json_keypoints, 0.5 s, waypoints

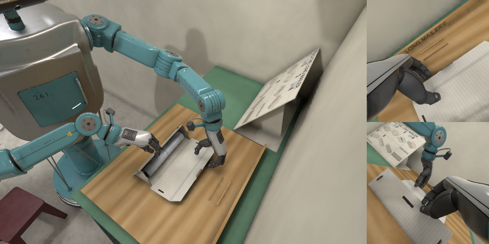R 547 142 85, 23 35 -91, 77 50 39, 4, tips 15 38 124, 21 56 125, 4 58 126. L 670 274 42, -29 -24 -93, -92 -20 34, 50, tips 15 -14 124, 21 -79 125, 4 -79 125. Camera 897 -84 673, -47 49 -73, 69 72 4
{"right": {"points": [520.2, 99.4, 193.6, 538.0, 136.1, 80.1, 556.5, 148.0, 89.3], "thumb": [15.3, 38.1, 123.9], "index": [20.9, 56.2, 125.1], "middle": [3.9, 57.6, 126.1]}, "left": {"points": [705.2, 303.1, 153.2, 638.4, 267.2, 53.9, 702.4, 281.2, 30.2], "thumb": [15.3, -14.5, 124.5], "index": [21.1, -79.2, 125.2], "middle": [4.4, -79.1, 125.4]}}

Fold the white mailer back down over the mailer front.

{"right": {"points": [521.8, 100.7, 185.7, 538.4, 136.1, 71.6, 557.0, 148.1, 80.5], "thumb": [15.5, 37.8, 123.9], "index": [21.0, 56.6, 125.0], "middle": [3.5, 57.2, 126.4]}, "left": {"points": [679.5, 297.5, 158.5, 608.1, 260.4, 62.9, 670.6, 274.7, 36.0], "thumb": [15.5, -14.5, 124.5], "index": [21.0, -78.8, 125.3], "middle": [4.4, -79.2, 125.4]}}
